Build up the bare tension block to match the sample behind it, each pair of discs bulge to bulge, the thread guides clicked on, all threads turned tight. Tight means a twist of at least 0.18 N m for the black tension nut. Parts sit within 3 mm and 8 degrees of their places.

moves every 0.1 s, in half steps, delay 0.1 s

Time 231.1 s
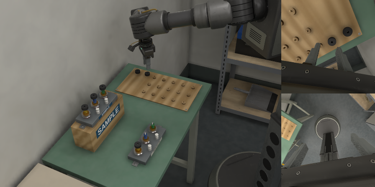C540 R643665627500600500593500537110e696585660 L498766623501600500471500596040e498673567

L501520502
hold
hold
hold
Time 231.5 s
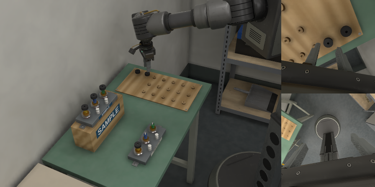C540 R642665627500600500593500537110e696585660 L498771624500600500471500596040e499676570

L500512500
L499526498
L501538497
L502540499
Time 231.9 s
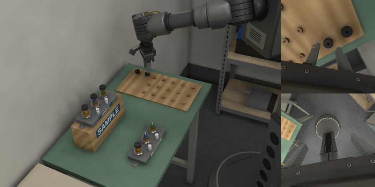C540 R643665627500600500593500537110e696585660 L498773624500600500471500596040e500678570

L502536499
L500524500
L501510502
hold
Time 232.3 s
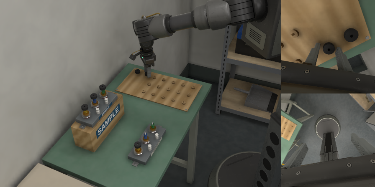C540 R642665627500600500593500537110e696585660 L498780624500600500471500596040e502681571

hold
L499500498500500500480
hold
L500500500
